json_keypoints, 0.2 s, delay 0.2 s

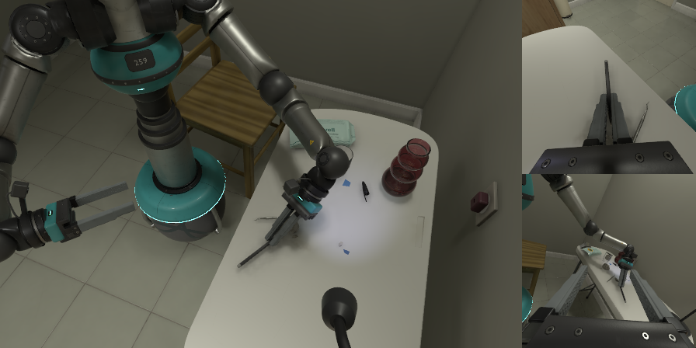R 410 -122 191, -8 99 -7, 91 10 40, 80. L 545 146 30, 18 -68 -71, -97 -25 0, 7. Camera 846 -20 767, -53 24 -81, 41 91 0
{"right": {"points": [419.1, -241.2, 199.8, 364.5, -126.8, 171.3, 455.4, -117.0, 211.6]}, "left": {"points": [524.4, 227.4, 116.2, 532.4, 142.8, 30.4, 558.4, 149.5, 30.4]}}

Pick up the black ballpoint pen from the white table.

{"right": {"points": [419.0, -241.2, 199.8, 364.4, -126.7, 171.2, 455.4, -117.0, 211.6]}, "left": {"points": [519.1, 232.0, 100.9, 516.9, 148.0, 14.8, 536.8, 150.0, 14.6]}}
